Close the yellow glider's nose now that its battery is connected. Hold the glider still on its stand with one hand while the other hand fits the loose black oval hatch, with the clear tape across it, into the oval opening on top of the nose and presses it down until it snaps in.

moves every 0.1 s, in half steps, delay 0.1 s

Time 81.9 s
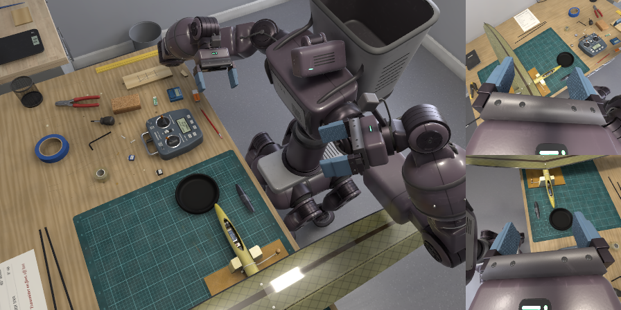C558 R492700434524547415410479462094e444742518 L547650348411546500515529595094e631700320

hold
R503494501e501490506 L504494503
R506480503499500503500e508470519 L509480504499500503500e503486501
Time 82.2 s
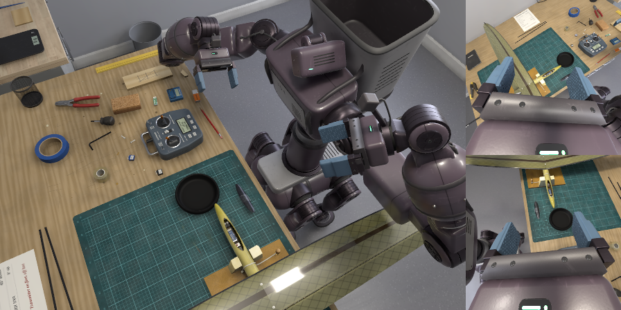C558 R492700434524547415410479462094e444742518 L547650348411546500515529595094e631700320

R507462505e519450531 L513462507e508468507
R506450503e526440536 L510450506e517452511
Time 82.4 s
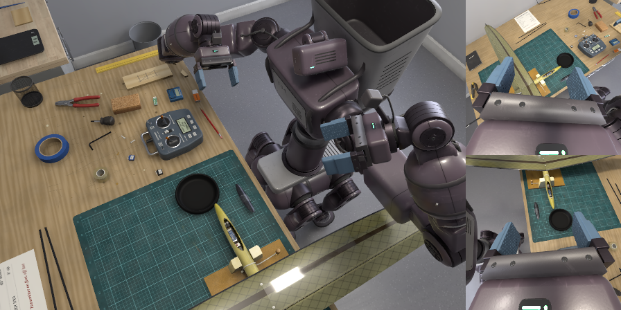C558 R493697435524547415410477463094e444739519 L548647348410544500515529594094e631698321

R504444503500500500500e527434533 L505444504498500501500e522440515
R500448500500500500500e525438530 L497448499e522440515
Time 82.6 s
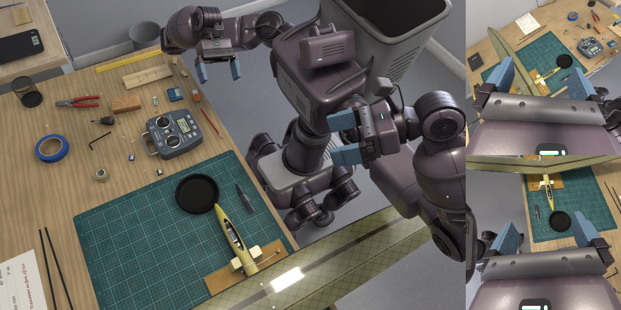C558 R494690435524546415410477462094e447732523 L549640349410544500515530594094e633693322

R496456497e525448525 L496456497e522446515
R496460497e524452523 L497458499e521446514
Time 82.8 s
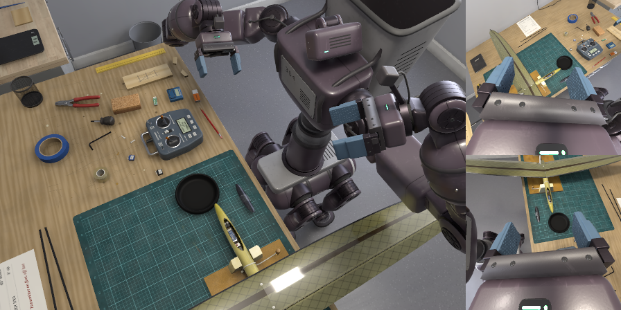C558 R494684435524546415410477462094e450725526 L549635349410544500515530594094e635686324

R497462499e523454522 L497462499502500499500e521448514
R497462499e520454521 L495462498e520448512
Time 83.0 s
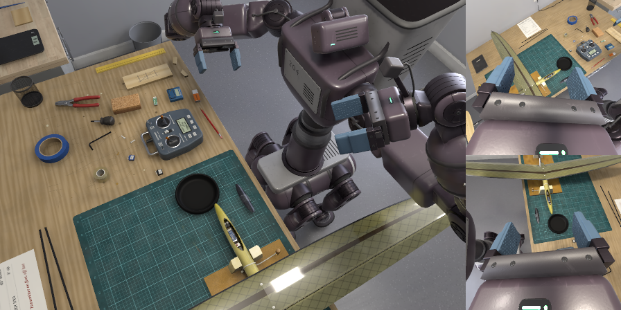C558 R494680435524546415410477462094e452720529 L549630349410544500515530594094e637680325

R497466499e519456519 L494464497e517450511
R496464497501500497500e517454518 L494462497500500500500e515450510
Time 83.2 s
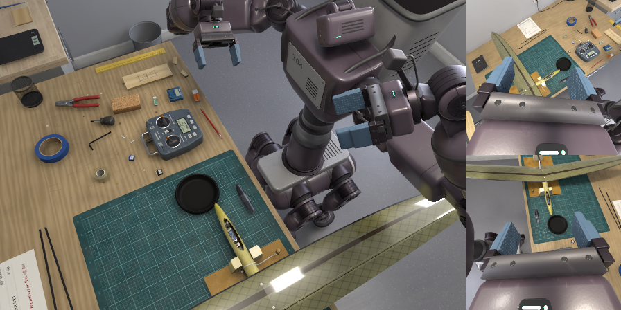C558 R493676435524546415410477462094e455715531 L548626349410544500515529594094e640675327

R496466497e516454517 L494466497501500497500e511452508
R495474498e517460518 L494474497e509462504
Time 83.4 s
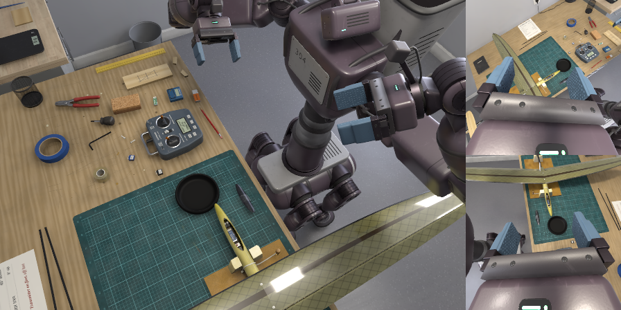C558 R493672435524546415410478462094e457710533 L548622348411545500515529594094e641669328

R495488498502500499500e512474518 L494488497e502480499
R497500499e506488511 Le498496496
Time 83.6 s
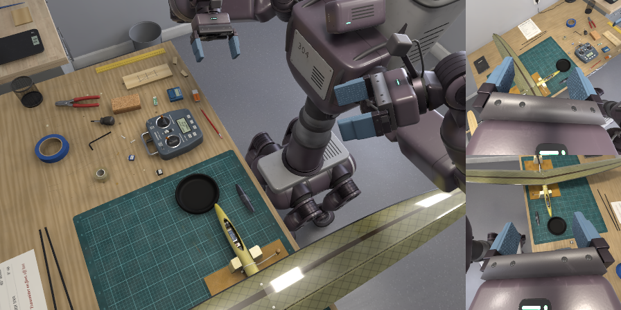C558 R493670434524547415410478462094e458705535 L547620348411545500515529595094e642664328

hold
hold
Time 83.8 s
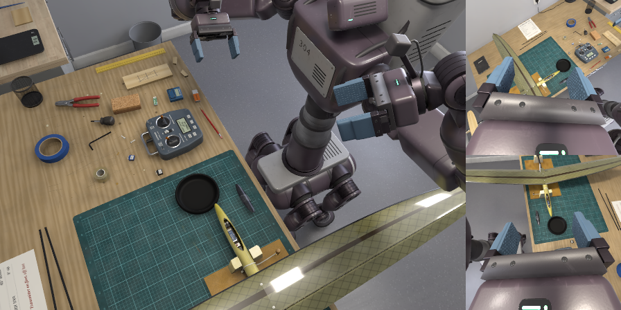C558 R492670434525547415410479462094e459704536 L547620348411546500515529595094e642664328

hold
L501500502
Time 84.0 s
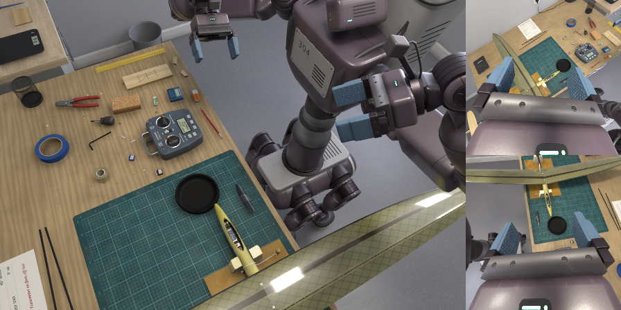C558 R492670434525547415410479462094e459704536 L546620348411546500515529595094e642664328

R501502497500502500500 L496512500
R501510490499502498494 L488528499501502497492
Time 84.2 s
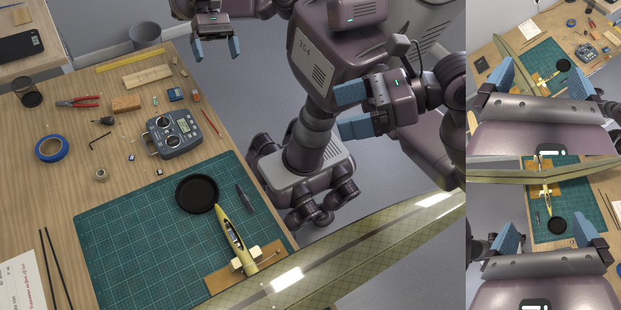C558 R492670434524547415410479462094e459704536 L546620348411545500515529595094e642664328

R501520481498504496500 L479552500500504496500
R502530474500506496487 L470576498500504496485
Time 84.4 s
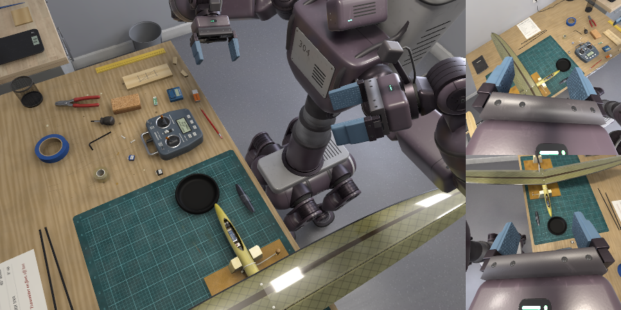C558 R493672433524546415409479463094e459704536 L545624348411546501516529594094e642666327

R503542464500508496500 L464592497500504496500
R504548457499510494480 L462598498501506493487
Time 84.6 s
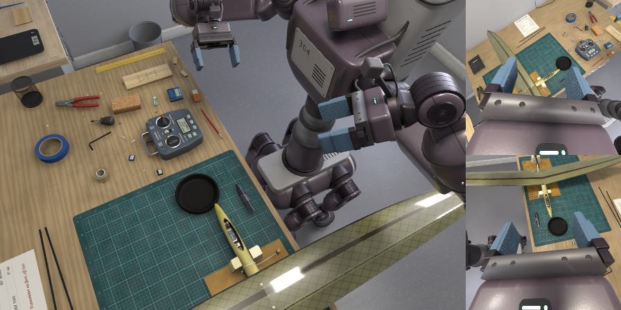C558 R493675430522546414408481466090e459706534 L541634348412548502518528594079e641670326

R504552452501510493500 L461600498501506493500
R502554453501510493493 L459602499499506494493
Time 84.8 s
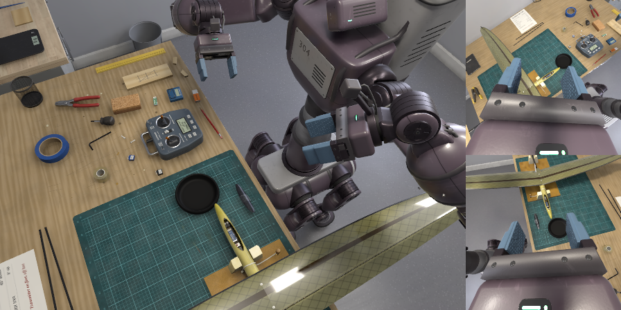C558 R493681425520545413406483469074e460710532 L537645347414550505521528594072e640676325

R502556453499510494500 L461602498499506494500
R504556452499510494493 L462602500501504493494
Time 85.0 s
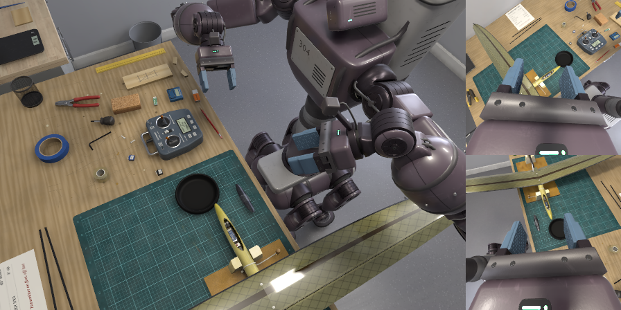C558 R493687419518545413405486473067e461713528 L533656347415552506524528593065e640681324

R504554452499510494500 L462600502501506493500
R502556453501510493493 L465602503498508492494
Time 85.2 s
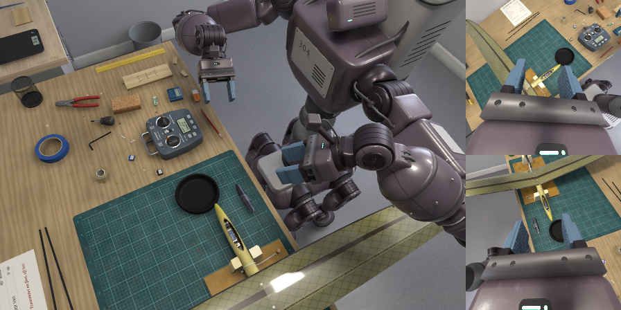C558 R494694414516545412403488477060e462718524 L528667347417555508526527593059e639685324

R501558456501508493500 L466602505498508492500
R501558456501506493495 L469604510497508490495
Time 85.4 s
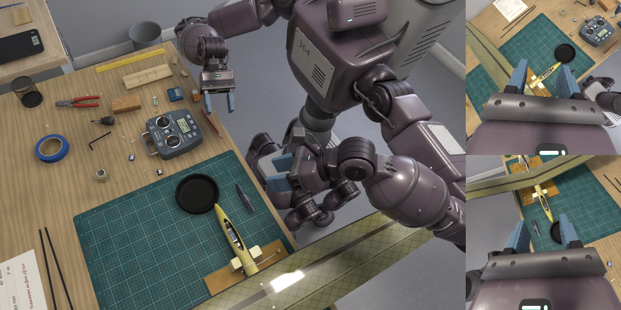C558 R494700409514545412402491480053e464723521 L525679348419557510530527592053e639688324

R500558457502504495500 L474604514494510489500
R500560457502504495496 L476604515494512489496
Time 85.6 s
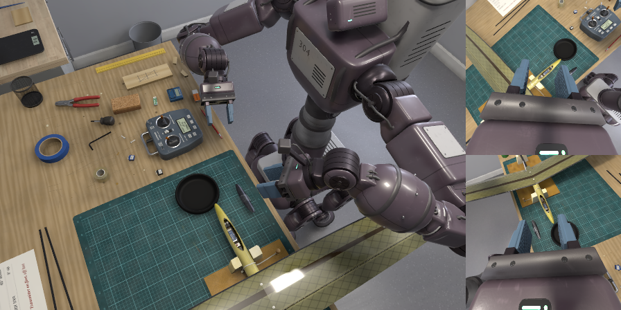C558 R494706404514544411402494482048e466727518 L521690349421560512534527590048e637691324

R499562460 L480606518494514489500
R498562462501498497497 L485606522492516486500
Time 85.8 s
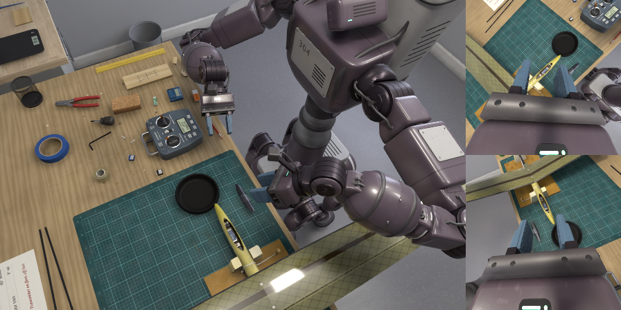C558 R494713399513545412402496483044e468731515 L519702351424564514539527588044e635694323

R497564465504494498500 L490606528490518485500
R495566466504492498500 L493604533490520485496
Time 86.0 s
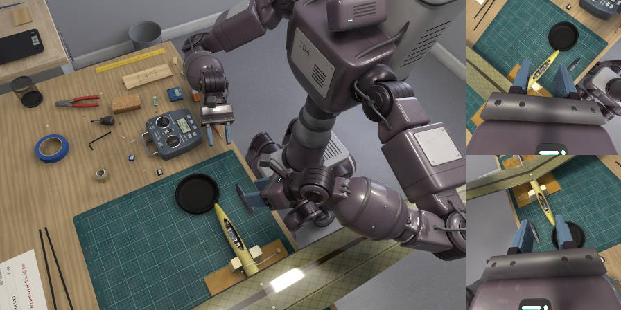C558 R494720395515545412402497482041e471735513 L518713353429568517546528584044e632699323

R494566467504488498500 L499604537489522483500
R493568470506486499500 L503602539486522483500
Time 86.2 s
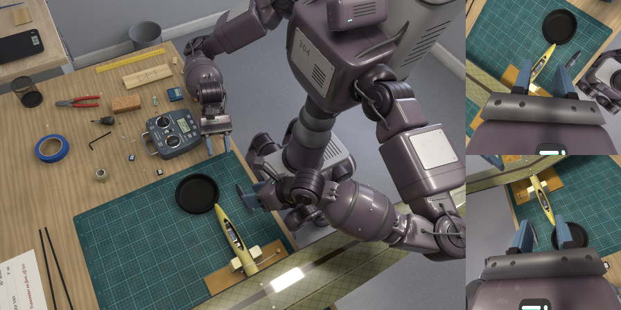C558 R493728391518546413402498478041e472737512 L517725357434573520555528579040e630704323

R492568472507484501500 L508600544485524481500
R491568475505482502500 L511600546485526481500
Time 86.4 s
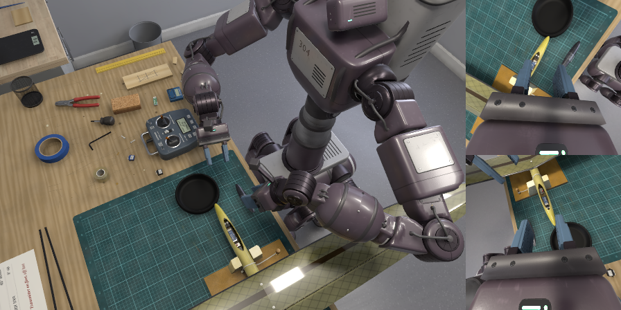C558 R492735388523548416404499473041e473738510 L518736362441578521563528572040e627709324

R491566475505480502500 L513600545483526482500
R492564477504480500500 L513598545483524482500
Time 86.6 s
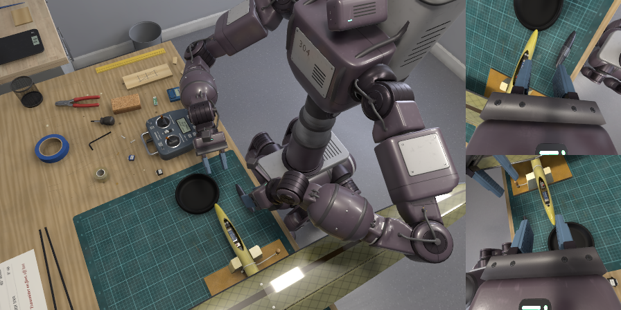C558 R491743385529550418406499466041e473738508 L519747367449583522572527564040e623714324

R491554480504484500500 L511592542485522481500
R492544486504488500500 L511582537486522483500
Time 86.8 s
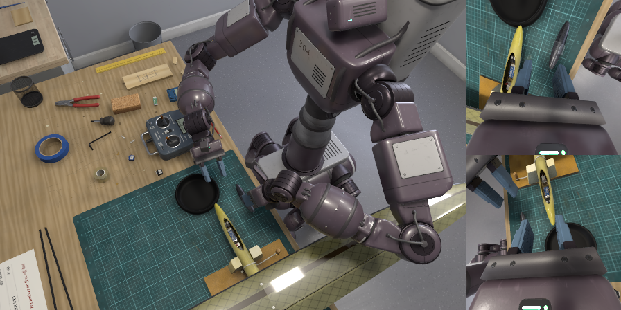C558 R491749383535551422409499459041e473738505 L520758372457588521579526555040e619719326

R496530488503492501500 L508560528491516487500
R497518495501496502500 L507538517494510492500
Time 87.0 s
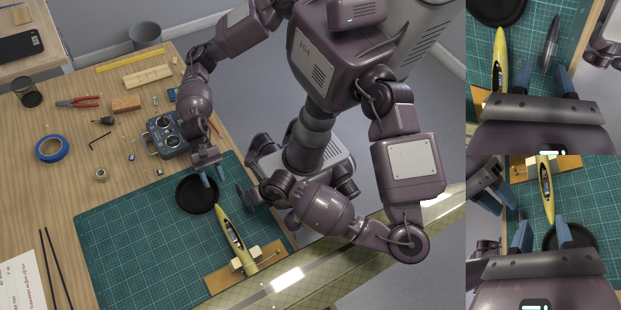C558 R490754381538552424411500455041e474738503 L521766376464591519585523548040e616724327

R499508498501498502500 L502516508
hold
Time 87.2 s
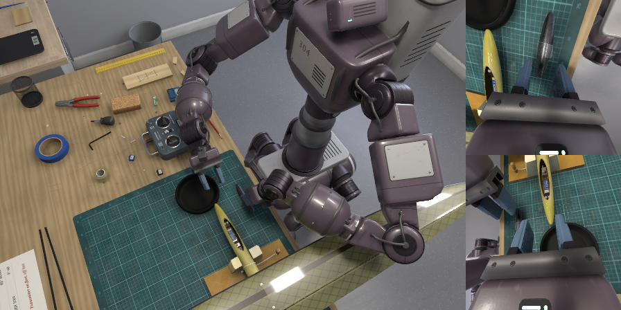C558 R490755381539552424411500454041e475739502 L522770377467592519587522545040e614726328

hold
hold
R501508493 L500500500499500498500
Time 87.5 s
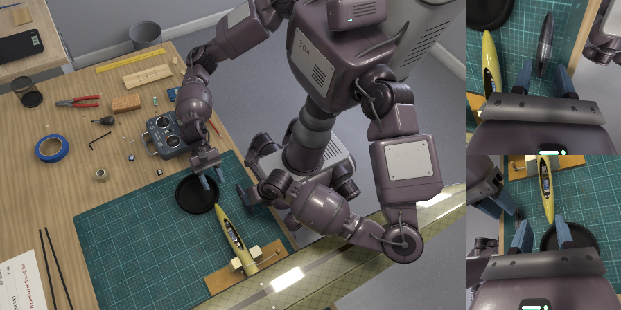C558 R490755381539553425411500454041e475739502 L522770377467592519587522545040e613726328

R501520486500500500497 L500502500495498496500
R503536476 L501506497490498494500
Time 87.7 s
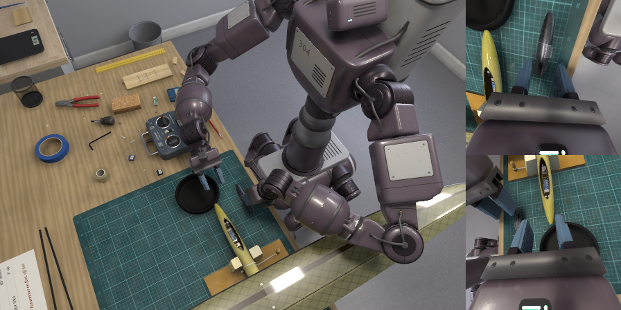C558 R490756380539553424411499454041e475739501 L522770377467593518587522545040e613726328

R504546469501500497500 L500508496486496491500
R506548465501500497497 L500512496482496487500
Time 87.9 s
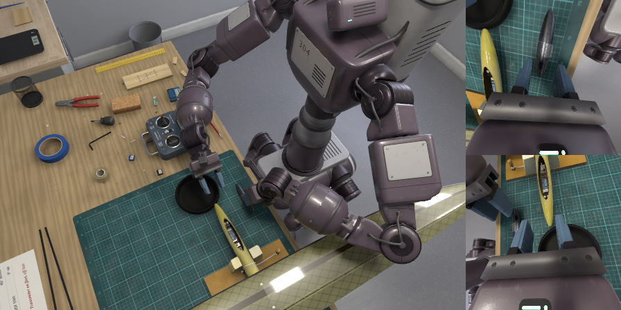C558 R490760378539553425411500454039e476740499 L522770377469594515587522545040e612727328

R506546465 L499512494476496485500
R508538468 L499512494476494485500
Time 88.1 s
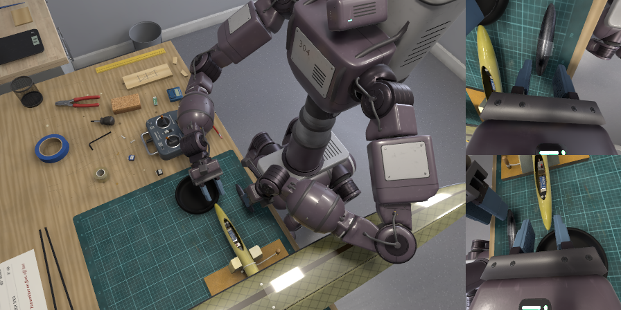C558 R491765374540553425411501454036e479742495 L522772376473596508587521545040e608727328

R511530474 L499512494476494485500
R511520478 L498514492476494485500
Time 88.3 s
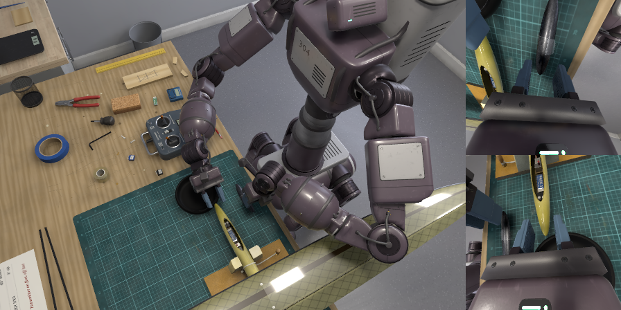C558 R492769371540553425411501454036e481743491 L522773376478598499587520545040e604728329

R508514485 L498518492479496486500
R504508491 L499518494484496488500
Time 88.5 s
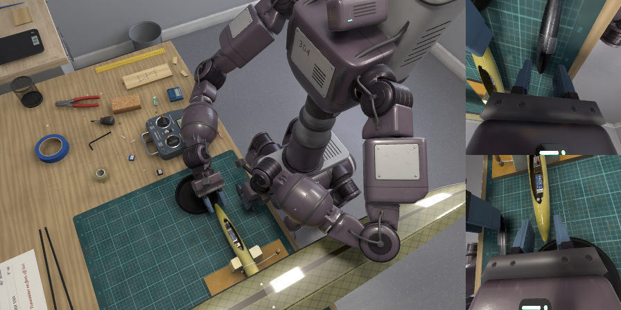C558 R493772368540553425411501454036e483744489 L522774375484598490587519545040e599729330

R501502497500500500481 L499520494489498492500
L497520495494498497500
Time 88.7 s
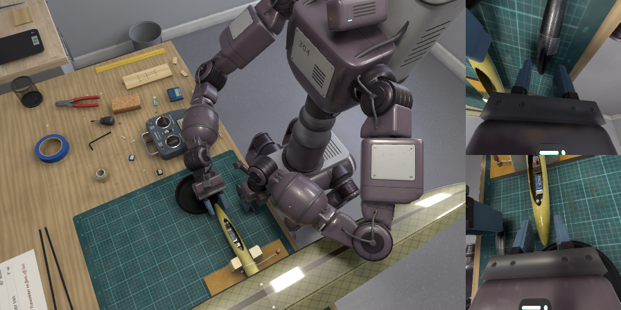C558 R493773367540553425411501454036e484744488 L522777374489598483588518545040e596730330

L498518496
L498510496
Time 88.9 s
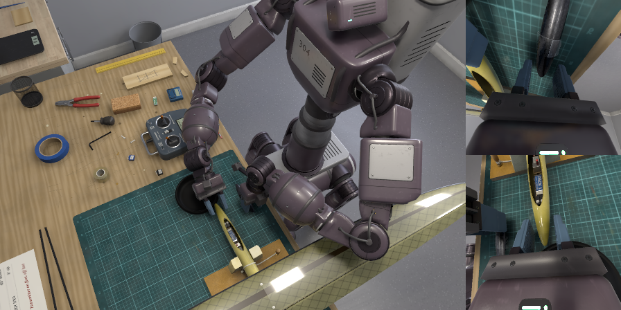C558 R493773367540553425411501454036e484744488 L521779373490598480588518545040e595731331

hold
R500500500
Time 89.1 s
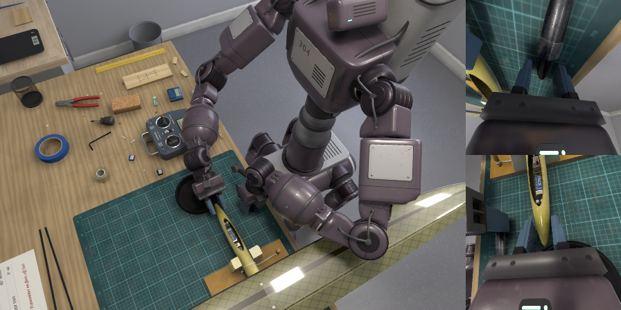C558 R493773367540553425411501454021e484744488 L521780373490598480588518545040e595731331

hold
R500500500500500500495
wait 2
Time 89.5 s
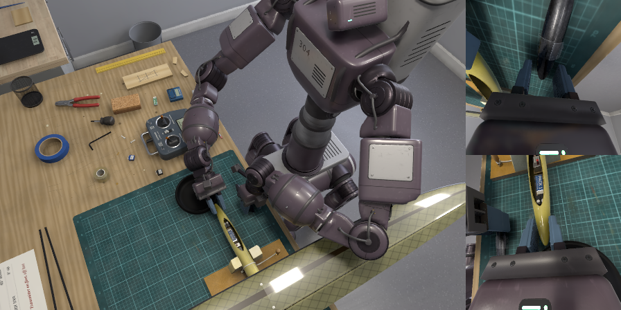C558 R494773367540553425411501454021e484744488 L521780373490598480588518545040e595731331

L500502500
L500504500500502500500
L500506500
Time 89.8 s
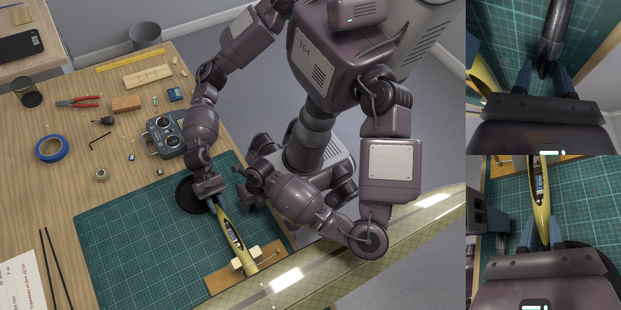C558 R494773367540553425411501454021e484744488 L521780373490598480588518545040e595731331

L500506500
L500506500
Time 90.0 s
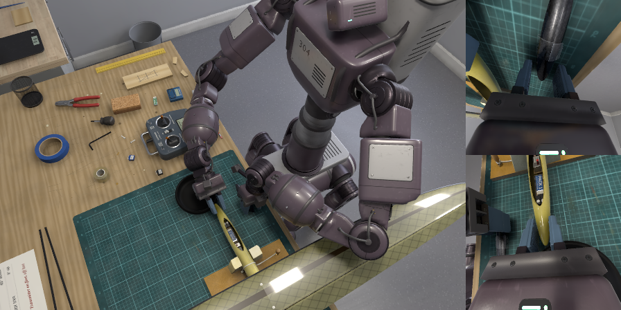C558 R494773367540553425411501454021e484744488 L521781373490598480588518544040e595731331

L500506500
L500500500
hold
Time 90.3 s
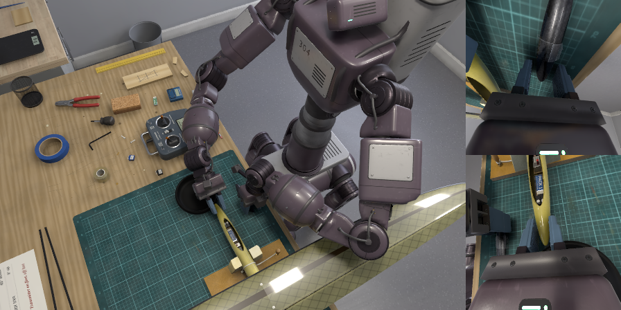C558 R494773367540553425411501454021e484744488 L521781373490598481588517544040e595731331

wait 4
L500502500
L500504500500500500481
hold
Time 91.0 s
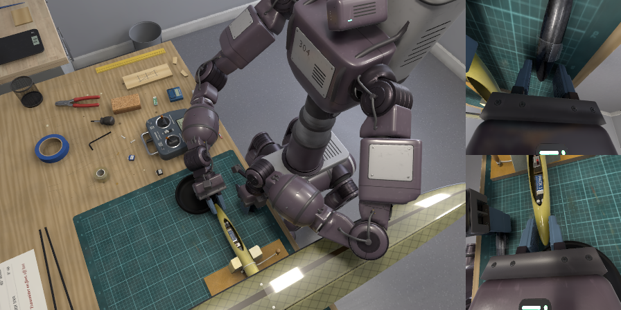C558 R494773367540553425411501454021e484744488 L521781373490598481588518544040e595731331

hold
hold
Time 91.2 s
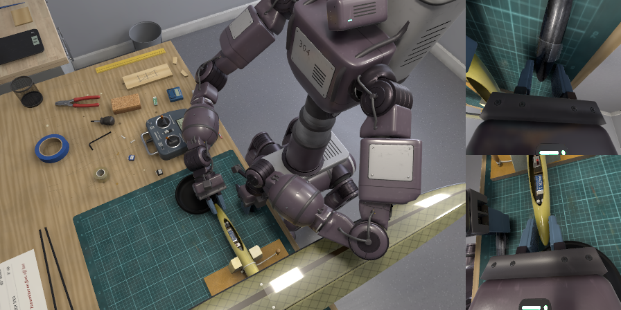C558 R494773367540553425411501454021e484744488 L521781373490598481588517544027e595731331

hold
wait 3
L505498488
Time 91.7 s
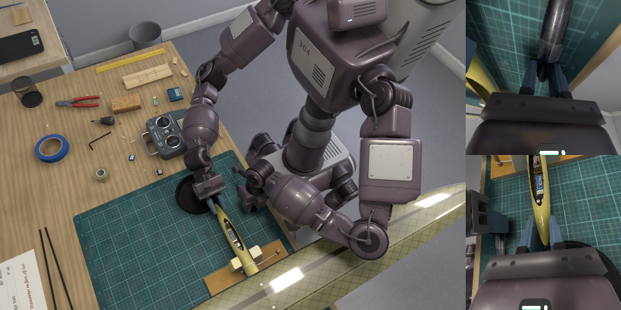C558 R494773367540553425411501454021e484744488 L521781373490598481588518544025e595731331

L512496475
L522496456
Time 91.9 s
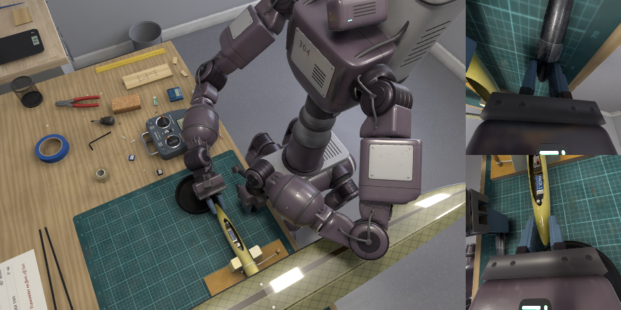C558 R494773367540553425411501454021e484744488 L522781372490598481588518544025e596731331

L530496441
L532496437
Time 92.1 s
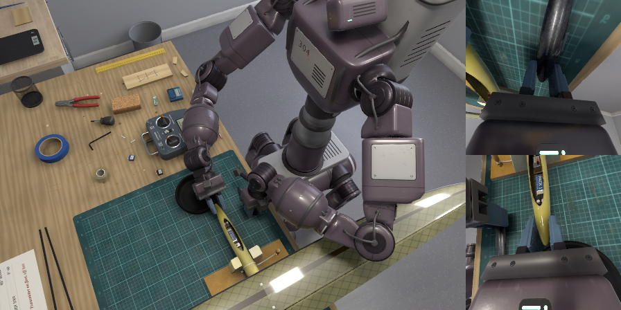C558 R494773367540552425411501454021e484744488 L524781368490598481588518544025e600729329

L530494441
L519482447
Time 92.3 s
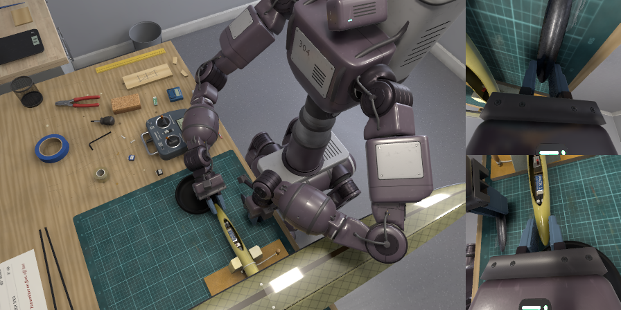C558 R494773367540553425411501454021e484744488 L527781362490598481588518544025e605725327

L506464452
L488442457499500498500
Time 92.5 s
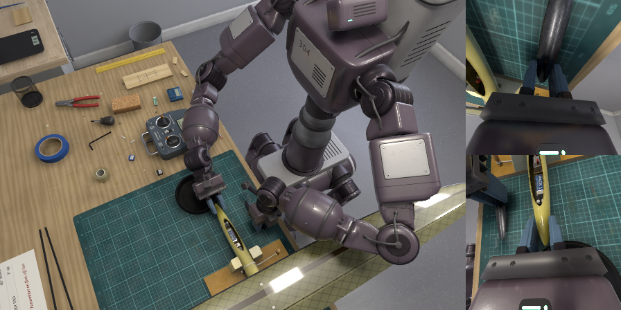C558 R494773367540553425411501454021e484744488 L529779356490598481588518544025e609721325

L474430460
L463442461500500496500
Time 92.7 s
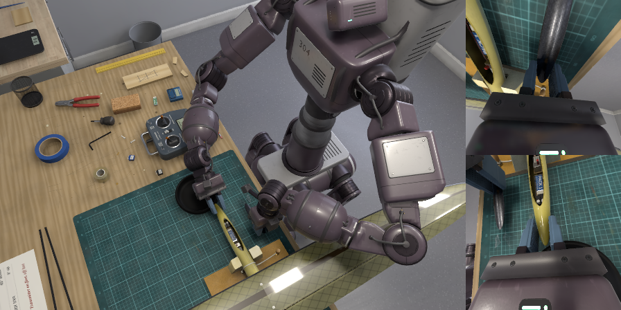C558 R494773367540553425411501454021e484744488 L528773351490598480588518544025e610716324

L461460462500498491500
L466478471500498491500
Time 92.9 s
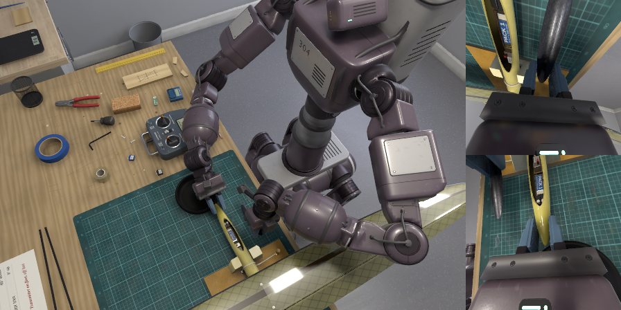C558 R494773367540553425411501454021e484744488 L525766347492598480588516544025e607712322

L475490479501500493500
L487498489
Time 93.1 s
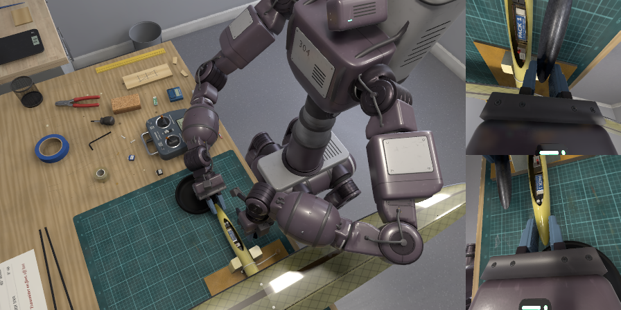C558 R494773367540553425411501454021e484744488 L521763343496598480588513545025e603711322

hold
hold
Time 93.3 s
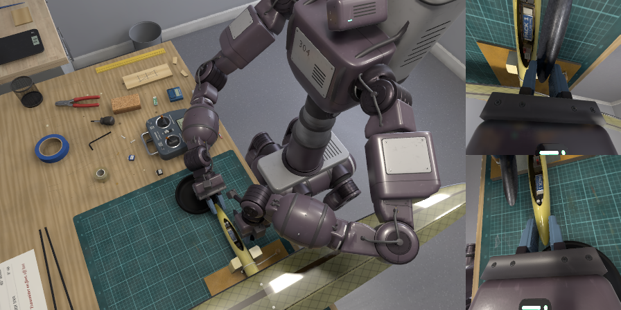C558 R494773367540553425411501454021e484744488 L519763342497598481589511545025e602711322

hold
hold
L492502493
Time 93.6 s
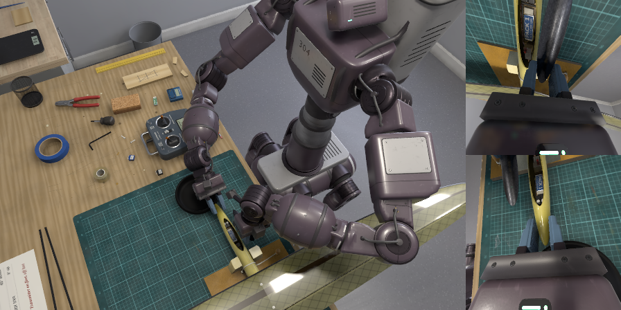C558 R494773367540553425411501454021e484744488 L519763342497598481589512545025e601711322

L482506487
L469510480497500499500
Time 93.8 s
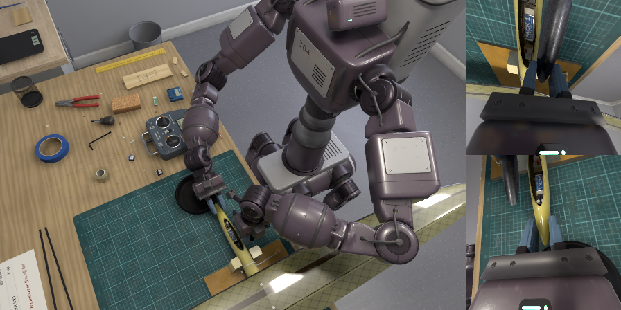C558 R494773367540553425411501454021e484744488 L518763341497598481589512545025e601711322

L464514476
L472516481497500499500
